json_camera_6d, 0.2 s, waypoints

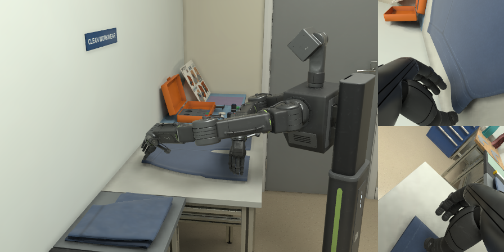R 208 177 1586, 2 96 29, -18 29 -94, 36, tips 12 15 104, 18 64 106, 3 63 105, -10 65 102, -23 66 92. L -192 132 1776, -50 75 43, -18 40 -90, 36, tips 13 -15 104, 18 -63 106, 3 -64 105, -10 -64 102, -23 -66 92. Base. Camera 706, -2 -95 -31
{"right": {"position": [0.208, 0.177, 1.586], "rotation": [0.983, 0.035, -0.182, -0.185, 0.287, -0.940], "gripper": 0.036, "thumb": [0.012, 0.015, 0.104], "index": [0.018, 0.064, 0.106], "middle": [0.003, 0.063, 0.105], "ring": [-0.010, 0.065, 0.102], "little": [-0.023, 0.066, 0.092]}, "left": {"position": [-0.192, 0.132, 1.776], "rotation": [0.846, 0.530, 0.064, -0.180, 0.396, -0.900], "gripper": 0.036, "thumb": [0.013, -0.015, 0.104], "index": [0.018, -0.063, 0.106], "middle": [0.003, -0.064, 0.105], "ring": [-0.010, -0.064, 0.102], "little": [-0.023, -0.066, 0.092]}, "base": [0.000, 0.000, 0.000]}

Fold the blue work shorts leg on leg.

{"right": {"position": [0.208, 0.198, 1.590], "rotation": [0.983, 0.035, -0.183, -0.185, 0.299, -0.936], "gripper": 0.036, "thumb": [0.012, 0.015, 0.104], "index": [0.018, 0.063, 0.106], "middle": [0.003, 0.063, 0.105], "ring": [-0.010, 0.064, 0.102], "little": [-0.023, 0.066, 0.092]}, "left": {"position": [-0.193, 0.147, 1.779], "rotation": [0.848, 0.525, 0.074, -0.180, 0.415, -0.892], "gripper": 0.036, "thumb": [0.013, -0.015, 0.104], "index": [0.018, -0.063, 0.106], "middle": [0.003, -0.064, 0.105], "ring": [-0.010, -0.064, 0.102], "little": [-0.023, -0.066, 0.092]}, "base": [0.000, 0.000, 0.000]}
